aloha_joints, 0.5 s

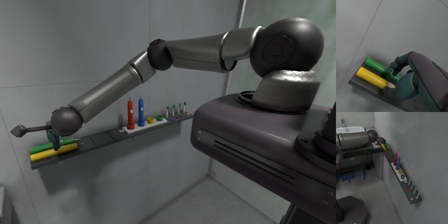R joints -2 95 60 79 26 -67 -62, 631 335 62, 35 7 -94, 94 -5 34, 33, tips 15 23 125, 24 71 126, 6 71 125, -10 40 66, -22 39 60. Torso joints 929. Base. Camera -24 394 415, 66 -66 -37, -69 -72 6
[-0.035, 1.652, 1.040, 1.380, 0.458, -1.165, -1.078, 0.34, 0.015, 0.023, 0.125, 0.024, 0.071, 0.126, 0.006, 0.071, 0.125, -0.010, 0.040, 0.066, -0.022, 0.039, 0.060, 0.929, 0.000, 0.000, 0.000]

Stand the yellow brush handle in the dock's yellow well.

[-0.066, 1.716, 1.002, 1.270, 0.420, -1.097, -1.053, 0.28, 0.015, 0.024, 0.124, 0.023, 0.069, 0.125, 0.006, 0.069, 0.125, -0.010, 0.040, 0.066, -0.021, 0.039, 0.060, 0.929, 0.000, 0.000, 0.000]
